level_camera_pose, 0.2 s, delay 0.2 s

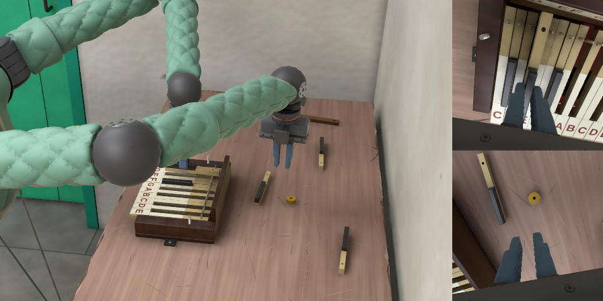R 143 881 1361, 0 100 0, 96 0 -27, 16. L -103 938 1445, -3 100 0, -14 0 -99, 10. Base. Camera 1024, 0 53 85, 100 -1 0
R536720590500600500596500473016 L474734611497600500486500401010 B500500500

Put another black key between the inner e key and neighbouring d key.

L474738611497600500486500401000
